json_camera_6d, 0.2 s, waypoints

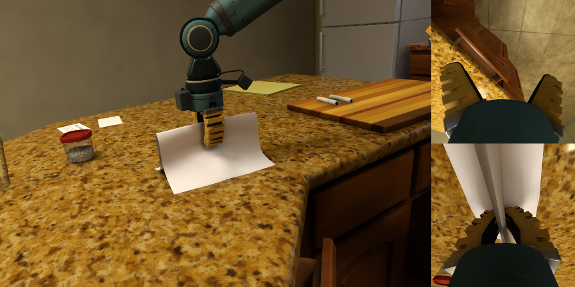R -12 -11 673, 10 94 33, 43 26 -87, 2. L 245 -72 257, 10 94 33, 43 26 -86, 87. Camera 276, -10 -94 -33
{"right": {"position": [-0.012, -0.011, 0.673], "rotation": [0.899, -0.231, 0.373, 0.426, 0.262, -0.866], "gripper": 0.002}, "left": {"position": [0.245, -0.072, 0.257], "rotation": [0.896, -0.232, 0.379, 0.433, 0.260, -0.863], "gripper": 0.087}}

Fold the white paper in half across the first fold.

{"right": {"position": [-0.015, -0.039, 0.663], "rotation": [0.899, -0.231, 0.373, 0.426, 0.261, -0.866], "gripper": 0.005}, "left": {"position": [0.245, -0.072, 0.257], "rotation": [0.896, -0.232, 0.379, 0.433, 0.260, -0.863], "gripper": 0.087}}
